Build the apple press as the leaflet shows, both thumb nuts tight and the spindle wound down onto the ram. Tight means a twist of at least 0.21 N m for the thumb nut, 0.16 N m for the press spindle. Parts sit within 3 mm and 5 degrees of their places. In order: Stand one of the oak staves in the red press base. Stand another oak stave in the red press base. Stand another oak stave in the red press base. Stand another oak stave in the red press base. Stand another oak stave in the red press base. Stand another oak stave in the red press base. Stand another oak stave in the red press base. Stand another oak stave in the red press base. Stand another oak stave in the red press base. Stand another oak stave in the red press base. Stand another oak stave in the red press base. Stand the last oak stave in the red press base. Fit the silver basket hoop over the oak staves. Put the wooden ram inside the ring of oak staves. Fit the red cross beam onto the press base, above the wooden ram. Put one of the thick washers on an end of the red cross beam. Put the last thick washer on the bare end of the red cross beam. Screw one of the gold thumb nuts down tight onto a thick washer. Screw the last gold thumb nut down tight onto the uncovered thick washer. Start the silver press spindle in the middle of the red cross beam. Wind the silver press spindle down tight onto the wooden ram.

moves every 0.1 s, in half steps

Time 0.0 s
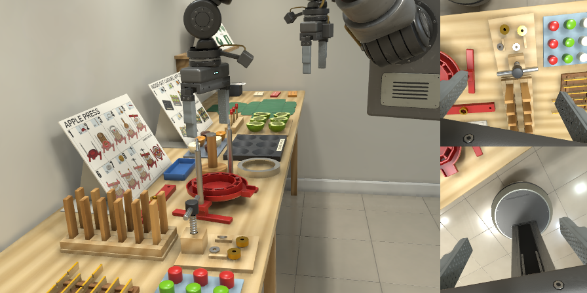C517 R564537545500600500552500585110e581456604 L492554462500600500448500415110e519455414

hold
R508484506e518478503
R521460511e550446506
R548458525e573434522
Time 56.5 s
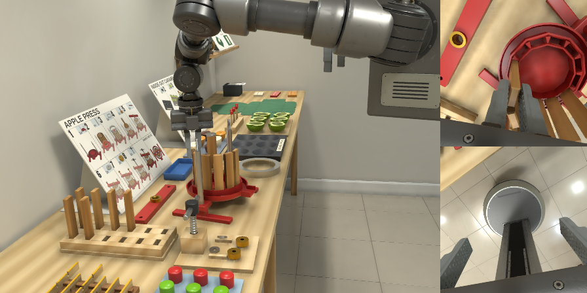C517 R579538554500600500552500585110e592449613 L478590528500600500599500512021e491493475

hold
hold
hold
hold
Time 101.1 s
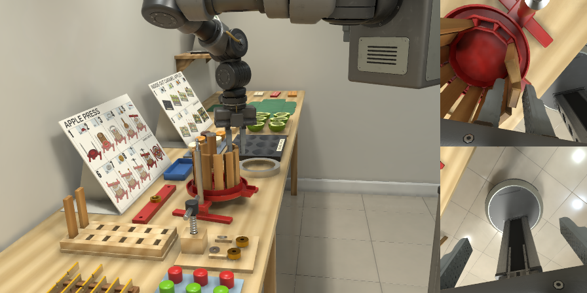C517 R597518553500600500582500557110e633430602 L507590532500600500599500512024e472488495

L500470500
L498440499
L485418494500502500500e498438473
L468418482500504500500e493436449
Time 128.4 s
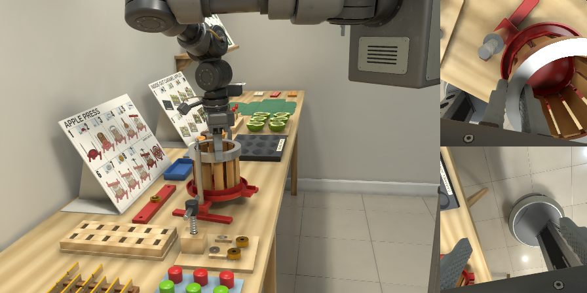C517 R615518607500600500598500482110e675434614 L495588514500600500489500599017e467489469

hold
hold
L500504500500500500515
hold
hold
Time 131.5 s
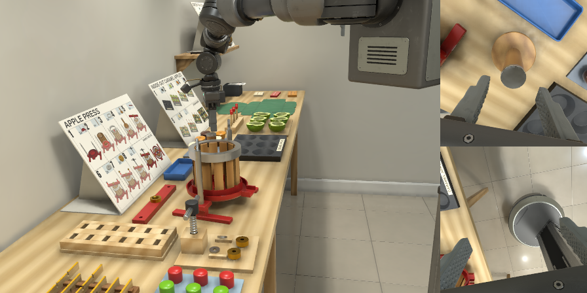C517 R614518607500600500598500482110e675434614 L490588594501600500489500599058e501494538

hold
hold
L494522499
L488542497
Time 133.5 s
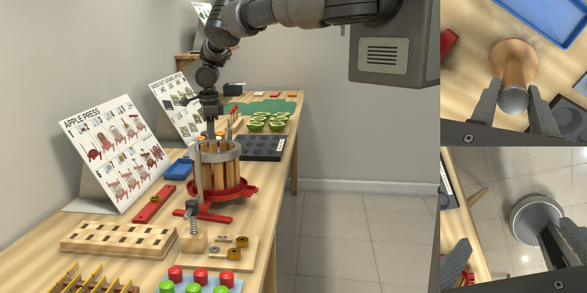C517 R614518607500600500598500482110e675434614 L488598593500600500489500599033e504502539

L501470498
L501436498
L497406497
L496392490e474418478
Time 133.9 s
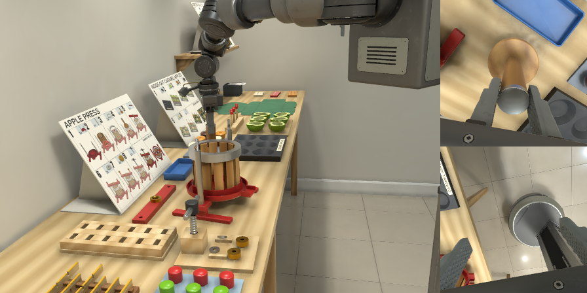C517 R614518607500600500598500482110e675434614 L487588593500600500489500599033e500494537

L494386484e474412474
L491390476
L483396462
L474406448
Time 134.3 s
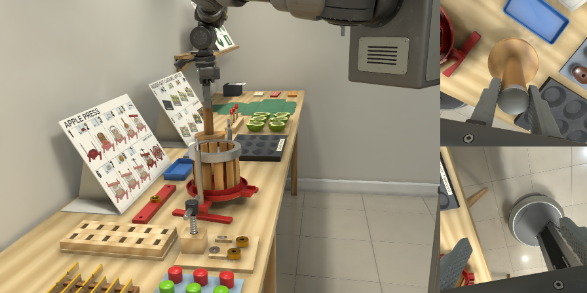C517 R615518607500600500598500482110e675434614 L485565588500600500489500599033e494477530

L466428427
L462452410e448446413
L467466399e448452402
L480472394e451464396
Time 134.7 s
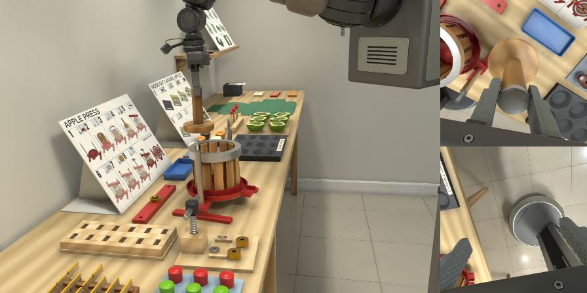C517 R614518607500600500598500482110e675434614 L478554571500600500489500599033e483466512

L499474391e454476393
L515474393e463480397
L532472399e475472405
L546476402e485468413
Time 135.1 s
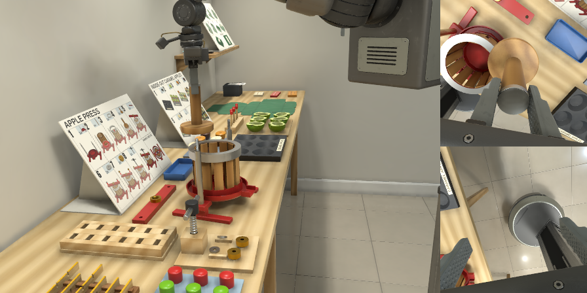C517 R614518607500600500598500482110e675434614 L479549552500600501489499599033e475461490

L557486407e489478424
L559500412e489496434
L545524435e488514458
L525540463e489522485
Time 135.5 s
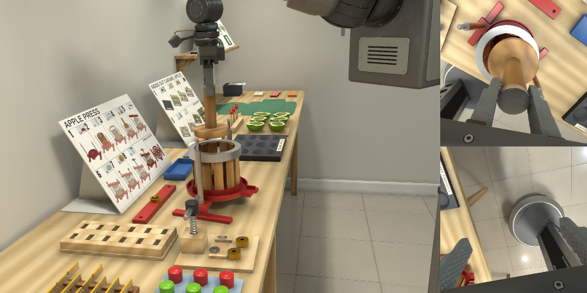C517 R615518607500600500598500482110e675434614 L491549532500600501489499599033e473460477

L511532485
L503512497
hold
hold
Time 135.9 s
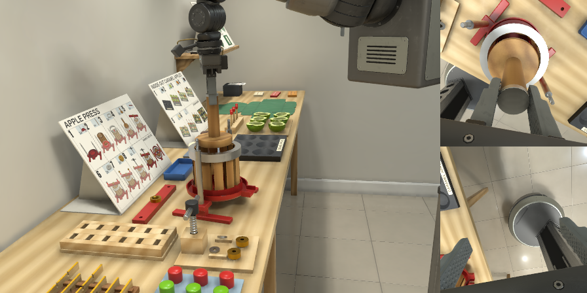C517 R614518607500600500598500482110e675434614 L492553530500600500489500599033e472462477

hold
hold
L497526501
L498556504
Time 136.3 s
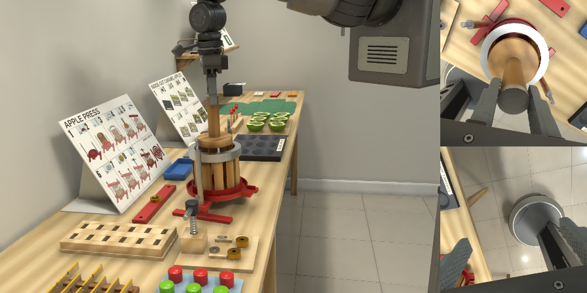C517 R614518607500600500598500482110e675434614 L492555530500600500489500599033e472463477

L499578502
L499582502
L501584498
L501580498e491564511
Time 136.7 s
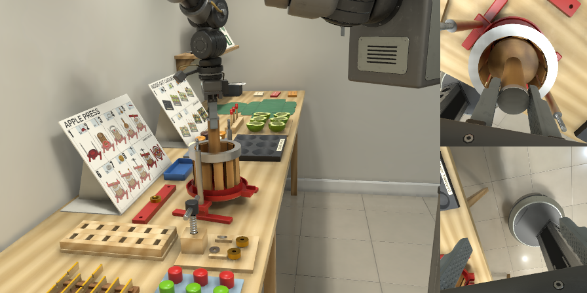C517 R614518607500600500598500482110e675434614 L492572530500600500489500599033e470474481

L501564498
L501544498
L502530501
L502524501
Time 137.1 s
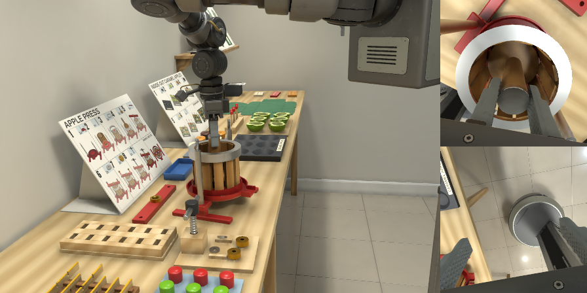C517 R614518607500600500598500482110e675434614 L492582530500600500489500599033e469483483

L500524500
L501522498
hold
L500502500
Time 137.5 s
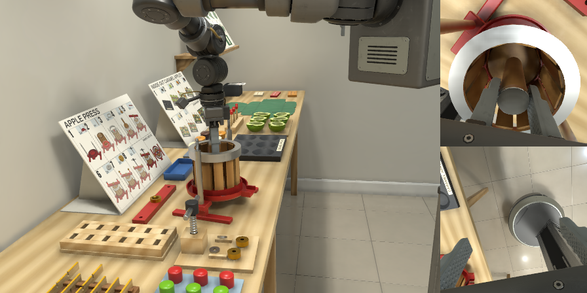C517 R614518607500600500598500482110e675434614 L492587530500600500489500599033e469485484

hold
hold
L499504502500500500513
hold
hold
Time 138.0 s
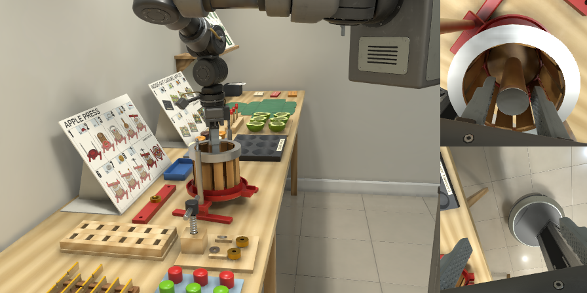C517 R615518607500600500598500482110e675434614 L492587530500600500489500599046e469486484

hold
hold
hold
hold
hold
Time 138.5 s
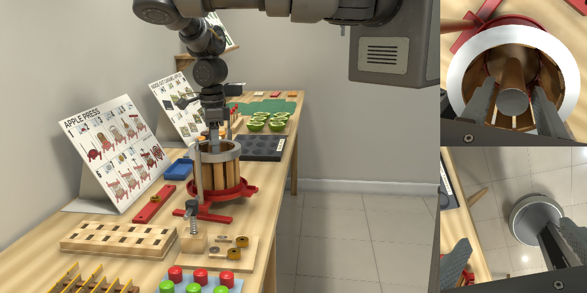C517 R615518607500600500598500482110e675434614 L492587530500600500489500599046e469486484

L500470500
L498440499500498500500
L494416499500492500500
L481412498500484500500
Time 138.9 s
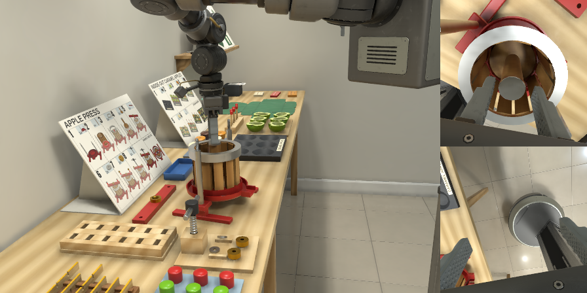C517 R614518607500600500598500482110e675434614 L492580530500600500488500599046e469480481

L457438499500464500500e501464472
L432480497498444499506e498486473
L416516497498432499500
L411534499500430500500
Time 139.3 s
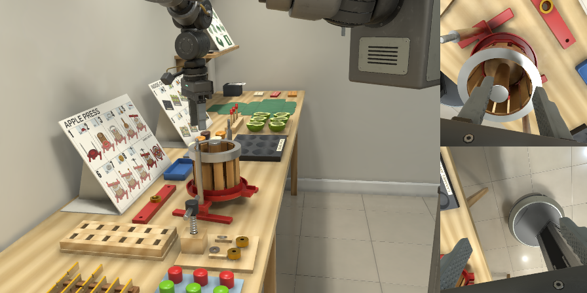C517 R615518607500600500598500482110e675434614 L482570530500600500459500591050e468476476

L414546498500430500500
L418552498499432502500
L423562497499434502500
L429572498501440503500
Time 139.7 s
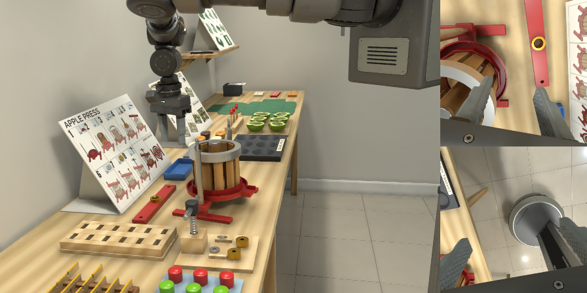C517 R614518607500600500598500482110e675434614 L464579529501600500421501561052e468484476

L437586499501450503500e501548524
L448596500500460500500
L463604500500470500500
L478604500501480503500
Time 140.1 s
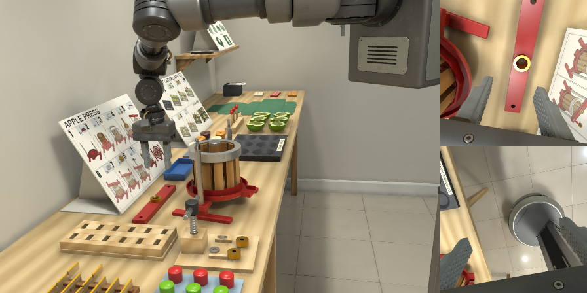C517 R614518607500600500598500482110e675434614 L451600529501600499404501528052e468496482

L489588500501490503500
L496568500
L500540500
hold
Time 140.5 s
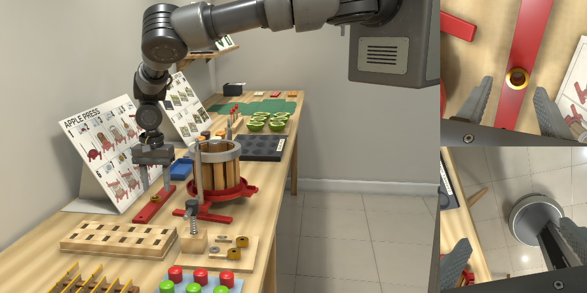C517 R614518607500600500598500482110e675434614 L450615529500600500403501524052e470506486

hold
hold
hold
L494522499
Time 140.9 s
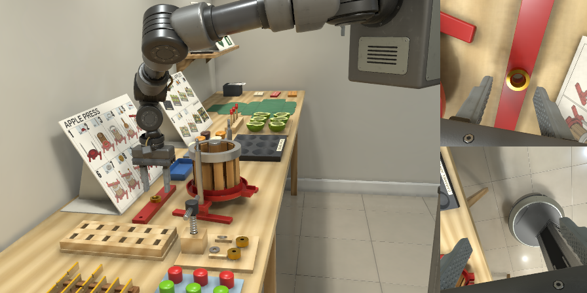C517 R615518607500600500598500482110e675434614 L450615529500600500403500524052e470506486

L490544498
L493552497
L496544498
L500528500
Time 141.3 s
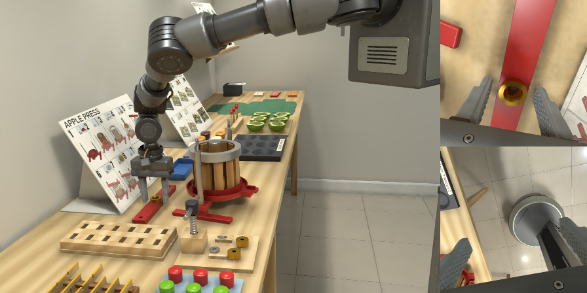C517 R614518607500600500598500482110e675434614 L448624529500600500403500524052e473513489

hold
hold
L500498500500500500460
L500500500500500500460
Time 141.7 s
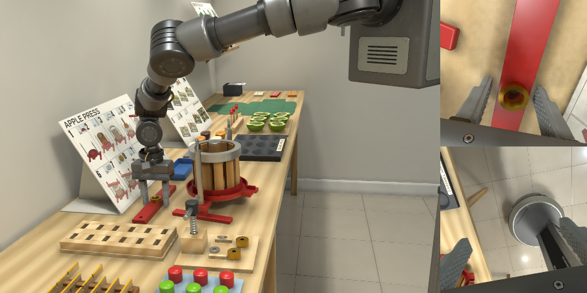C517 R615518607500600500598500482110e675434614 L448625529500600500403500524048e473514489

L500500500500500500460
L500500500500500500464
hold
hold
L500468500
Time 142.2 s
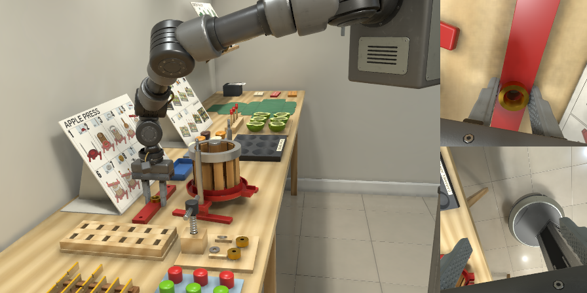C517 R614518607500600500598500482110e675434614 L448625529500600500403500524036e473514489

L500434500e483446480
L498398504e478426469
L504376502e480414465
L508370501
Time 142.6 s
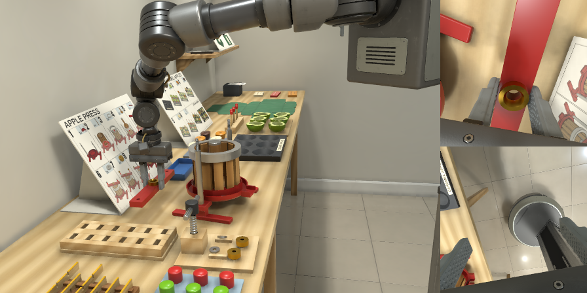C517 R614518607500600500598500482110e675434614 L448609529500600500403500524036e469502484

L513372501
L526382500500502500500
L540384504502504501500
L561394504500506500500
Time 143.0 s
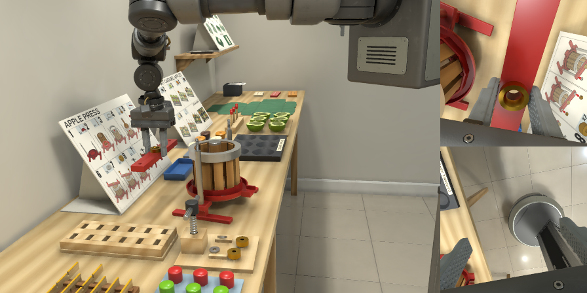C517 R614518607500600500598500482110e675434614 L453585529500600500403500525036e467488476

L576404504500508500500e502448481
L590412504500510500500e504450486
L592416504501510498500e505452489
L592418504501512498500e509442499
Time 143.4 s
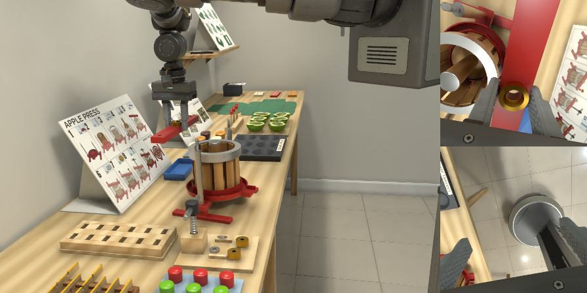C517 R614518607500600500598500482110e675434614 L470568529500600500405500531036e468478473

L592424504501512498500e511442509
L597452502500512500500e511460520
L594486503500510500500e507484529
L566524502e504508532
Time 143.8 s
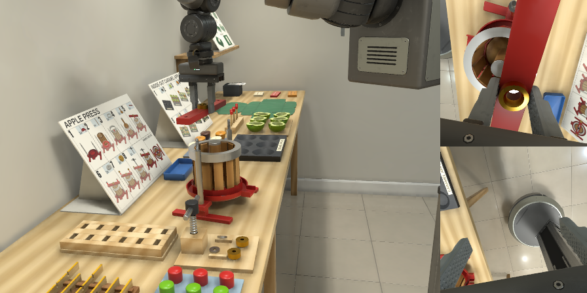C517 R614518607500600500598500482110e675434614 L486559530500600500407500537036e470470476

L533544503500504500500e498524525
L510534502e498522514
Le500504504
hold
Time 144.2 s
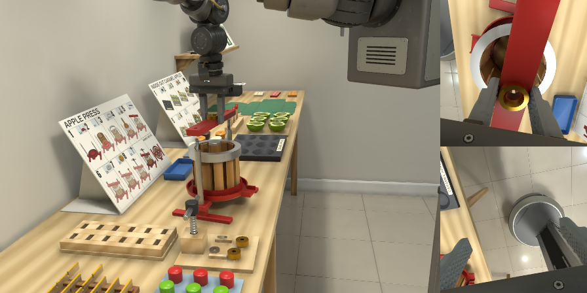C517 R614518607500600500598500482110e675434614 L492567530500600500408500540036e469474479

hold
L505492498500500500500
L503498499
L503510497
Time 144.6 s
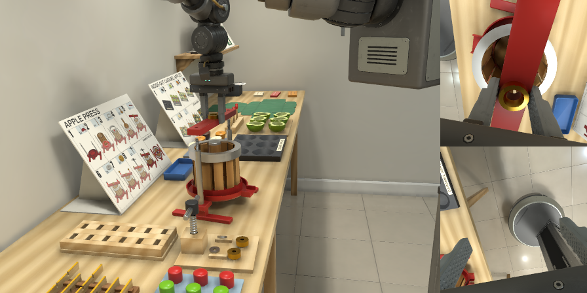C517 R614518607500600500598500482110e675434614 L493567530500600500408500540036e469474479

L503516497
L503514497
L503506499
hold
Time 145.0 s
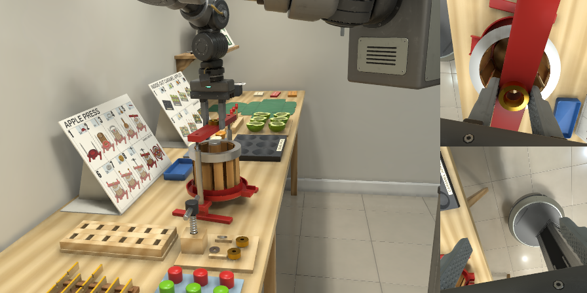C517 R614518607500600500598500482110e675434614 L493571530500600500408500540036e469477480

hold
hold
L503506499
L503520499
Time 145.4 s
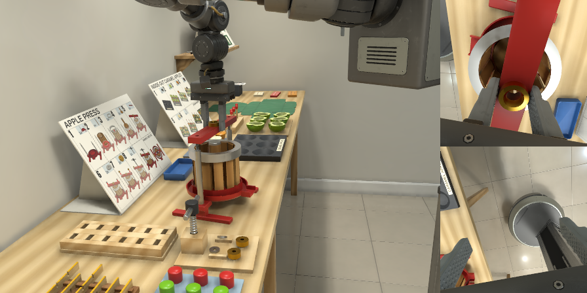C517 R614518607500600500598500482110e675434614 L493573530500600500408500540036e469477480

L503526499
L503524499
L503512499
hold
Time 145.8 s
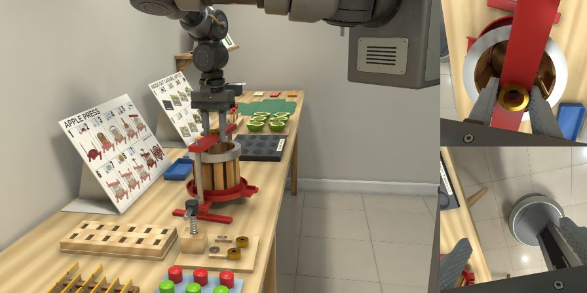C517 R614518607500600500598500482110e675434614 L493578530500600500408500540036e469481481

hold
hold
R503500499 L503500499500500500514
hold
hold
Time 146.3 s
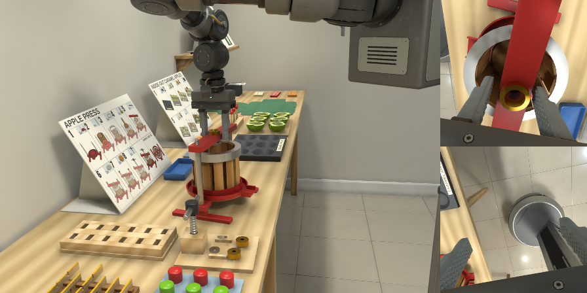C517 R615518607500600500598500482110e675434614 L493578530500600500408500540050e469481482

L500500500
hold
hold
hold
hold
